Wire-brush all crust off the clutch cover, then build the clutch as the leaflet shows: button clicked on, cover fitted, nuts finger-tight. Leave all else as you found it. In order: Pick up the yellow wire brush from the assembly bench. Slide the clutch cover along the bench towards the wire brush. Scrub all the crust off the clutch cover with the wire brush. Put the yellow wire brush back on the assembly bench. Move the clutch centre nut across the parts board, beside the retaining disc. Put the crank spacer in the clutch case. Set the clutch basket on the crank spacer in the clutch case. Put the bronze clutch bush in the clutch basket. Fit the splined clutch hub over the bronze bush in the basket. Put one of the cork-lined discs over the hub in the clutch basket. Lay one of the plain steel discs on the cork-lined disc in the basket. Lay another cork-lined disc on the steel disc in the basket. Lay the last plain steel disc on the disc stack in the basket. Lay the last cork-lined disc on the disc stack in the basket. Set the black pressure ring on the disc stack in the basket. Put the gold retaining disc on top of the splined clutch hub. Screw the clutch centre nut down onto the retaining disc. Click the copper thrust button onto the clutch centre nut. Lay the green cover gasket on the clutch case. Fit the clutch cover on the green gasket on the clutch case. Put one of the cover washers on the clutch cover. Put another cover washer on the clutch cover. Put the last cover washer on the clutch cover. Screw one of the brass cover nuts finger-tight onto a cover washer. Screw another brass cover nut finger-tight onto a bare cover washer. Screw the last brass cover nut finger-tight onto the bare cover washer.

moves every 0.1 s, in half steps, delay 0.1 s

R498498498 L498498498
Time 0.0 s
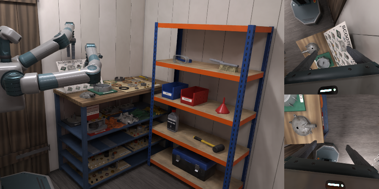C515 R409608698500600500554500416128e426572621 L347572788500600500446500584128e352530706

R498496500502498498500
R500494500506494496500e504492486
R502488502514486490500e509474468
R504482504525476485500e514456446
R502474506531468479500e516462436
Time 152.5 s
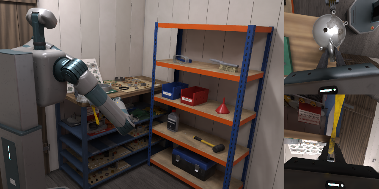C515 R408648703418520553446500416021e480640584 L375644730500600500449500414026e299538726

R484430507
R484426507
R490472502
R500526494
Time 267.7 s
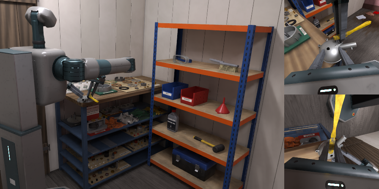C515 R403636710464593495418466453021e480559647 L387638720575565511514500401059e258561714

R522458501508494504500 L494454488486486512492
R528460497516484509500 L501454478473472519500
R530474497520476515500 L507474472459458527500
R532486499525472517500 L515492468451446532500e587458541
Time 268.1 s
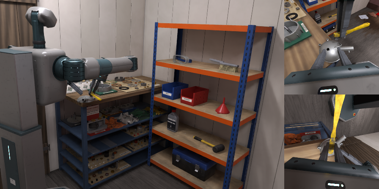C515 R406630710462592499422467446021e483557645 L386632718568573511526490404050e259556714

R534492503527470519500 L517502469451440534500e599456543
R532492501529468517500 L517504471455436537500
R532490499531468517500 L515504468459434539500
R530490499533470517500 L513502466463432539500
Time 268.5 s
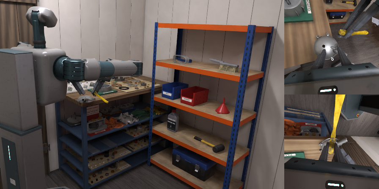C515 R412628711451587506439470427021e492562637 L389633713547588508564473428050e275549722

R532490499533472517500 L513500466467428539500e625468524
R532492499534472515500 L515500466473426539500
R532490499536472513500 L513500468479426539500
R532490501536474511500 L513504470485432538500
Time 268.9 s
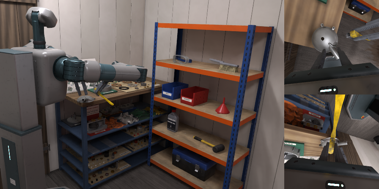C515 R418626711441579513456482412021e498570628 L391633707521598504593481470050e296543727

R528490499534476511500 L509512472489440534500
R520492499526482509500 L507526478491458524500e578502501
R514494498518488507500 L502538488496476514500e548516502
R506496500510494502500 L500544496
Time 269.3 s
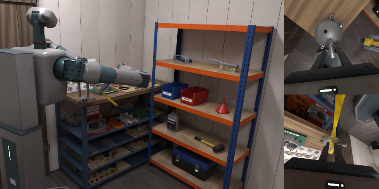C515 R423625712433572519470497405021e502577621 L393636703501600500600499504050e314541728

L498542498
L498532498
L498520498
hold
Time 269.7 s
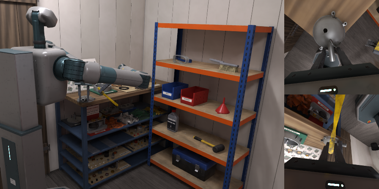C515 R424625712432571520471500404021e503578620 L393643703500600500600500506050e318545728

L500502498500500500460
L500500498500500500460
L500500498500500500460
hold
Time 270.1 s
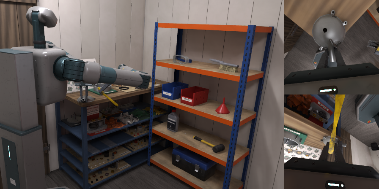C515 R424625712432571520471500404021e503578620 L393644703500600500600500506026e318546728

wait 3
R498498498
R496496498
hold
hold
R498498496
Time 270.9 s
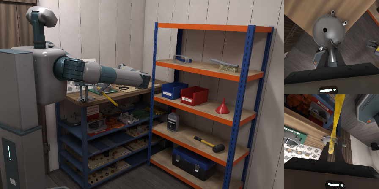C515 R423625712432571520471500404021e503578620 L393644703500600500600500506026e318546728

hold
hold
L494500500500506500500
L488500500500516500500
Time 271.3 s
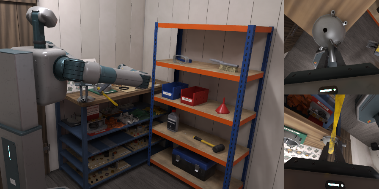C515 R423625712432571520471500404021e503578620 L393644703500600500600500506026e318546728

L478500501500530500500
L468498501500544500500
L462498505500554500500e466494501
L460498507500560500500e462494501
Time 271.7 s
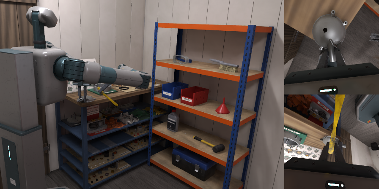C515 R423625712432571520471500404021e503578620 L389644703500600500599500485026e315546728

L462498511500562500500e464494499
L464498513500562498500e460496499
L465498519500562498500
L467500523500562500500
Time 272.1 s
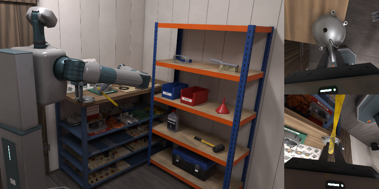C515 R423625712432571520471500404021e503578620 L382644706500600500586500448026e308545728

L469500525500562500500
L473498525500562500500
L477498529500560500500
L481498531500562500500e476496497
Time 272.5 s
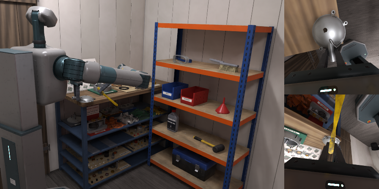C515 R423625712432571520471500404021e503578620 L377644710500600500559500419026e301545727

L485498534500562500500e482494497
L487498534500562498500e482496497
L491498534500558498500
L493498532500554500500
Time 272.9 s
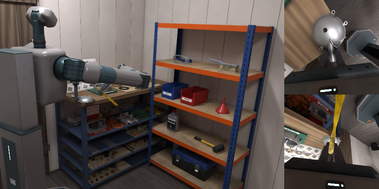C515 R423624712432571520471500404021e503578620 L374644717500600500524500403026e297544727

L495500524502542500500
L497498516500530500500
R500498498 L500498508500516500500
hold
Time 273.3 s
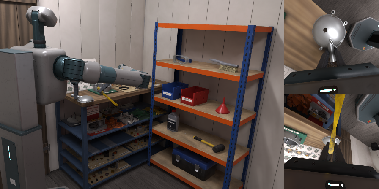C515 R423625712432571520471500404021e503578620 L373644721500600500499500400026e295544727

hold
hold
R488510494502508500500
R476522489504516500500
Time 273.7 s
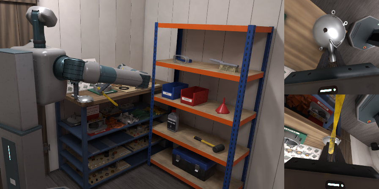C515 R423625712433571521471500404021e503578620 L373644722500600500497500400026e295544727

R463538483508528500500
R455544481510534500500
R447548476512538500500
R447548476510538500500
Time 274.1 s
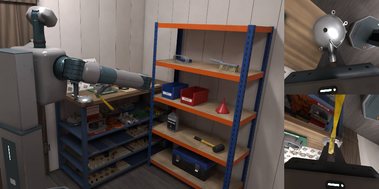C515 R417632709438570535455505411021e505580615 L373644722500600500497500400026e295544727

R448546486508530502500
R454542501506520502500
R466534509504510502500
R476520513
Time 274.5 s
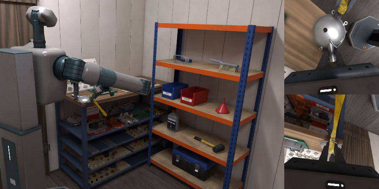C515 R407641708444567549440508420021e504587613 L373644722500600500497500400026e295544727

R477490517e483500529
R471474519e483486537
R486490510e491494520
R510522494e502508492
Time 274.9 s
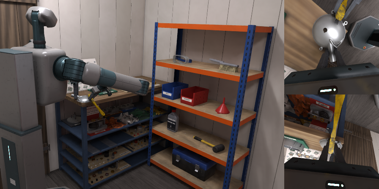C515 R404639710445567550439508421021e502588617 L373644722499600500498500400026e295544727

R531550481
R537556477
R512524492
R484488511
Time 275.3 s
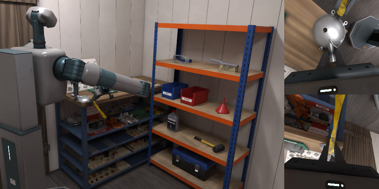C515 R409645708444566550439508421021e503590613 L373644722499600500498500400026e295544727

R461460525
R455454527
R480484509
R508522492
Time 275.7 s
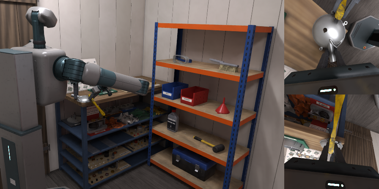C515 R404639711445567549439508421021e502588617 L373644722499600500498500400026e295544727

R531550477e513518468
R535556475
R510524490
R482486509
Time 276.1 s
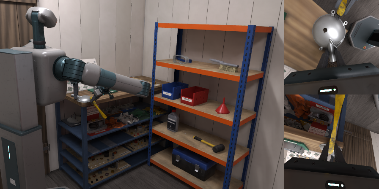C515 R409645708444566550439508421021e503590613 L373644722499600500498500400026e295544727

R461460523
R457454525 L504500494
R480484509
R508520492
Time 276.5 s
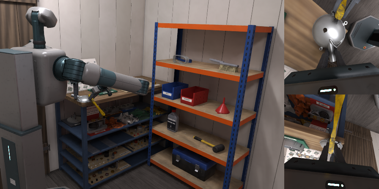C515 R404639711445567550439508421021e502588617 L373644722499600500498500400026e295544727

R529548479
R535556475
R510524490e502502494
R484486509e489488524
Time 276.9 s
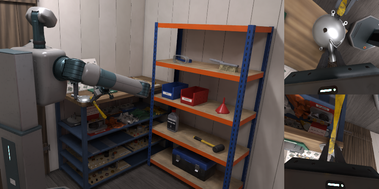C515 R409646708444566550439508421021e503591613 L373644722499600500498500400026e295544727

R461458523e478480547
R457454525e476484547
R480484509
R508522492
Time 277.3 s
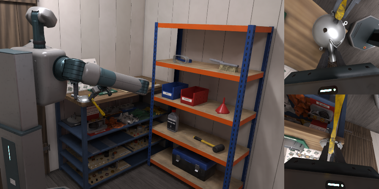C515 R404639711445567549439508421021e502588617 L373644722499600500498500400026e295544727

R531548479
R537556475
R512524490
R484486509
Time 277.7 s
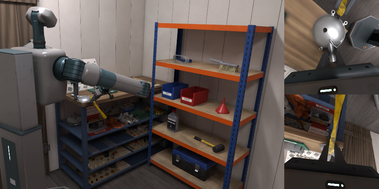C515 R409646708444566550439508421021e503590613 L373644722499600500498500400026e295544727

R461458523
R455454525e476478549
R480484509
R508520492
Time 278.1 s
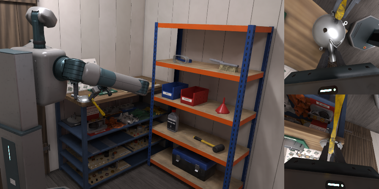C515 R404639711445567550439508421021e502588617 L373644722499600500498500400026e295544727

R531548479
R535556475
R510524490
R484488509
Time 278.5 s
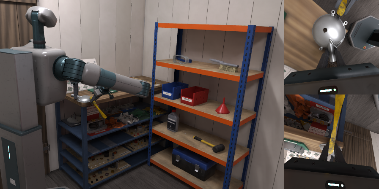C515 R409645708444566550439508421021e503590613 L373644722499600500498500400026e295544727

R461458523
R457454527
R480484509e489492522
R508520492e502506492
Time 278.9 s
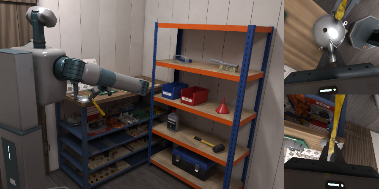C515 R404639711445567550439508421021e501588617 L373644722499600500498500400026e295544727

R529548477e513518468
R535556475
R512524490
R486490508
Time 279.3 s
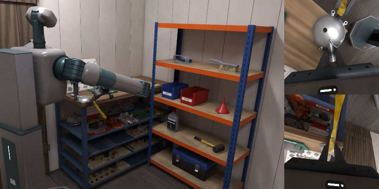C515 R409645708444566550439508421021e503590613 L373644722499600500498500400026e295544727

R476478513
hold
hold
hold
